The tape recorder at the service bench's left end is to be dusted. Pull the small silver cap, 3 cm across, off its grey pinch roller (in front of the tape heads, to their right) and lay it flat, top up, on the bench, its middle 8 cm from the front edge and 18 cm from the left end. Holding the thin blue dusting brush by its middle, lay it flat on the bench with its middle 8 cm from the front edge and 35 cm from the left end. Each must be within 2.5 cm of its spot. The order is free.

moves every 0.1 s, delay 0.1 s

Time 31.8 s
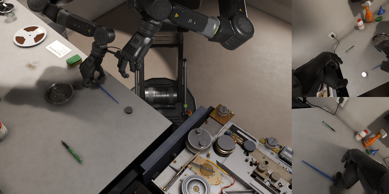C553 R439714430500600500431500428021t517521606i517573607m506544574r490541565l479539560e390654487 L486661402500600499569500572052t515487625i524420626m507420626r490460566l479461559e575644428

R483476490r500499501
R492487495
hold
hold
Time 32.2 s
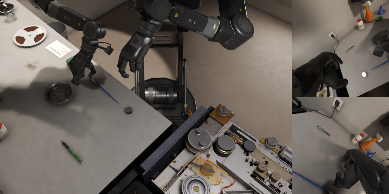C553 R433706426500600500431500428022t517521606i517573607m506544574r490540566l479539560e387645490 L486661402500600499569500572052t515487625i524420626m507420626r490460566l479461559e575644428

R501499500
hold
hold
hold
R500500500
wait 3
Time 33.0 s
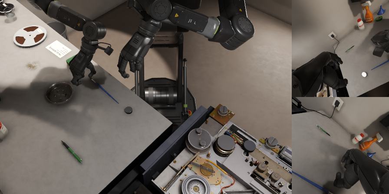C553 R433706426500600500431500428022t517521606i517573607m506544574r490540566l479539560e387645490 L486661402500600499569500572052t515487625i524420626m507420626r490460566l479461559e575644428

hold
hold
hold
hold
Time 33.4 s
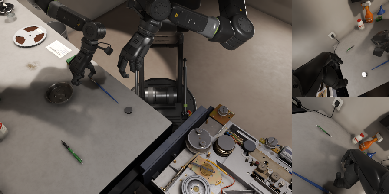C553 R433706426500600500431500428022t517521606i517573607m506544574r490540566l479539560e387645490 L486661402500600499569500572052t515487625i524420626m507420626r490460566l479461559e575644428

hold
hold
hold
